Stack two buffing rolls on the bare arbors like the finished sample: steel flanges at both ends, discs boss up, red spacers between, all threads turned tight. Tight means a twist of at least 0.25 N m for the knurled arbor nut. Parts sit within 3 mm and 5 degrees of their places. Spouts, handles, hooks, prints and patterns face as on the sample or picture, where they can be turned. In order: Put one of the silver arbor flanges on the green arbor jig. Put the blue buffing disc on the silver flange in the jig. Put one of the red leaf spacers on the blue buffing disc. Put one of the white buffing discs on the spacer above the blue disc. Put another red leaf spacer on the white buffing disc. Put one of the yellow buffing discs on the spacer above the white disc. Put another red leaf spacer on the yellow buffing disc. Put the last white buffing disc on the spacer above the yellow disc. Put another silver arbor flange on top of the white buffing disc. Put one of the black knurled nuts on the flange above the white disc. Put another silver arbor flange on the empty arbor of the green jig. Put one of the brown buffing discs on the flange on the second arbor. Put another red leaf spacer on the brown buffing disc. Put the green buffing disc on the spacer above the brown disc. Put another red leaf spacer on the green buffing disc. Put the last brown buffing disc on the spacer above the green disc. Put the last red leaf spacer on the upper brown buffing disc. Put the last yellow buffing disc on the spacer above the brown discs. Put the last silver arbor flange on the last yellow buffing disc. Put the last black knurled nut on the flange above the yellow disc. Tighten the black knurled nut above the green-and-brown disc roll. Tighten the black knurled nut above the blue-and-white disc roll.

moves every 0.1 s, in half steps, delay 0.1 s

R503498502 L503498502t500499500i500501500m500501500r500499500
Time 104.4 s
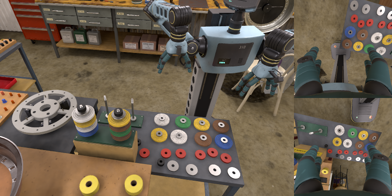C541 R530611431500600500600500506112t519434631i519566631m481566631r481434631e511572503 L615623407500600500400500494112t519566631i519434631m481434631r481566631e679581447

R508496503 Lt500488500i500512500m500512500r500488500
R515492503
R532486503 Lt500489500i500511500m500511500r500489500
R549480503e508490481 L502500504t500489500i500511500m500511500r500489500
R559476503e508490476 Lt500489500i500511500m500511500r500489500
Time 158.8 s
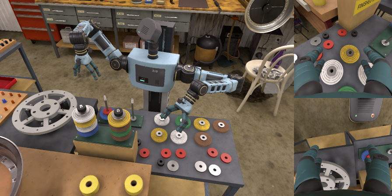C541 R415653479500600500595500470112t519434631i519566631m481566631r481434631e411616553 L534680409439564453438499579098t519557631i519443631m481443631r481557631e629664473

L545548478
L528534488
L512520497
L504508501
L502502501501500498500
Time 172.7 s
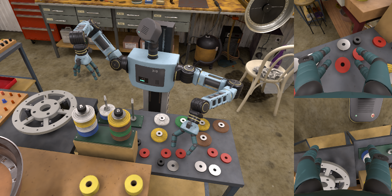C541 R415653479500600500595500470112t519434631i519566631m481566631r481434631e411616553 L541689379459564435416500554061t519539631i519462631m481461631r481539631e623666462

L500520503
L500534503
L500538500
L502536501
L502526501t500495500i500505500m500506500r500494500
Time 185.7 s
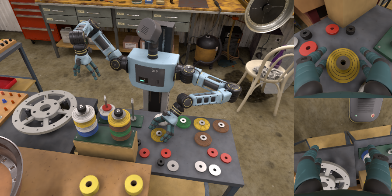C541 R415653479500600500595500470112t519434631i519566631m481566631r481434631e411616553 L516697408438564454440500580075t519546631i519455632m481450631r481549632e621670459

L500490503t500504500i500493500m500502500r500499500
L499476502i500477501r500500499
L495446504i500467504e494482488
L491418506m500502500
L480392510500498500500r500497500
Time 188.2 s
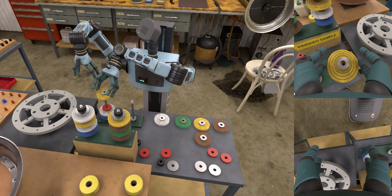C541 R414653479500600500595500470112t519434631i519566631m481566631r481434631e411616553 L445650438459564435416501554078t519547631i519453631m481453631r481547631e537632448

hold
hold
L502500501m500507501
hold
hold
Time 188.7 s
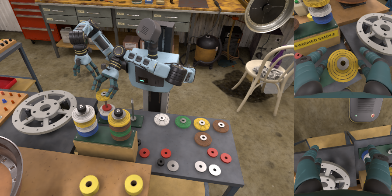C541 R414653479500600500595500470112t519434631i519566631m481566631r481434631e411616553 L444652438459564436416500554078t519547631i519453631m481453631r481547631e537632448

Lm500506500r500495500
L504500501
hold
hold
hold
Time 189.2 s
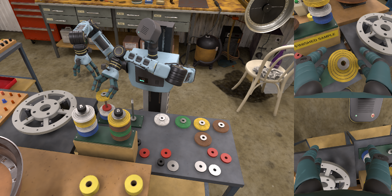C541 R415653479500600500595500470112t519434631i519566631m481566631r481434631e411616553 L444652438459564436416500554078t519547631i519453631m481454631r481547631e537632448

L504504501m500505500
L504510501
L504516501
L504520501m500504500r500496500
L504532501
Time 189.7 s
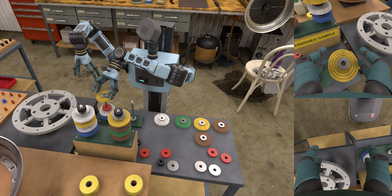C541 R414653479500600500595500470112t519434631i519566631m481566631r481434631e411616553 L445654438459564436416500554078t519547631i519453631m481454631r481547631e538633447

L504546501
L503562500
L503572502m500504500
L503570502r500492501
L503560502
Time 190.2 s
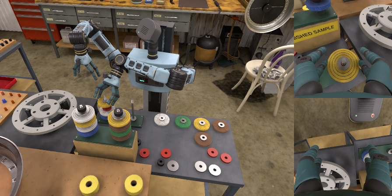C541 R414653479500600500595500470112t519434631i519566631m481566631r481434631e411616553 L445666438459564435416500554078t519547631i519453631m481453631r481549631e538637445

L503542502r500492501
L503528502t500506500i500494500m500498501r500498501
L503514502t500510500i500490500m500493501r500504502
L503508500m500492501r500505502
L503502500m500492500r500505501
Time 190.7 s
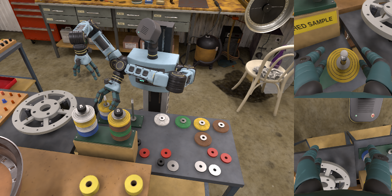C541 R414653479500600500595500470112t519434631i519566631m481566631r481434631e411616553 L445673438459564436416500554090t519554631i519447631m481449632r481551632e538640443

Lm500496500r500505500
Lr500503499
hold
Lr500501499
L503496502m500500499
L504486505
L506470509t500495500i500506500m500504500r500496500
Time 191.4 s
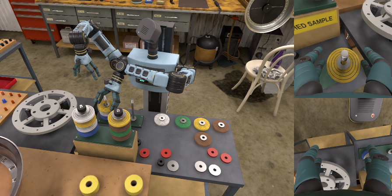C541 R415653479500600500595500470112t519434631i519566631m481566631r481434631e411616553 L445674438459564436416500554097t519557631i519444631m481444632r481556632e538640443

L511444515t500489500i500512500m500512500r500489500
L515420521t500489500m500512500
L521400522t500489500i500512500m500511500r500489500
L529396518t500496500i500504500m500509500r500490500
L546408498t500496500i500505500m500505500r500496500
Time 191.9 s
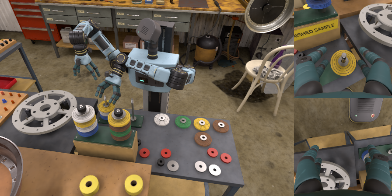C541 R415653479500600500595500470112t519434631i519566631m481566631r481434631e411616553 L447662441459564436416500554075t519545631i519455631m481455631r481546632e539635445

L563430474500498500500t500496500i500504500m500504500r500496500
L583456446t500497500i500505500m500504500r500496500
L597476427t500485498i500522497m500522497r500478497
L605494416500498500500t500495499i500507499m500507499r500494499
L606504411500496500500t500501500i500498500m500497500r500502500
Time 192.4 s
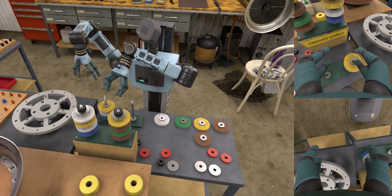C541 R414653479500600500595500470112t519434631i519566631m481566631r481434631e411616553 L460648434459564436416500554059t519538631i519463631m481464631r481537631e552632443

L606516411
L605526413
L602538416
L601548418500496500500
L596560421
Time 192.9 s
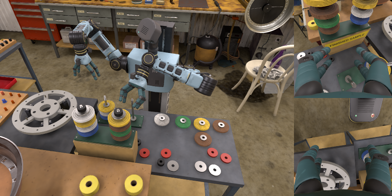C541 R414653479500600500595500470112t519434631i519566631m481566631r481434631e411616553 L482651415459564435415500553061t519539631i519462631m481462631r481538631e576641437

L592568423
L590574427
L589578428498496499500
L589580428
L586580429
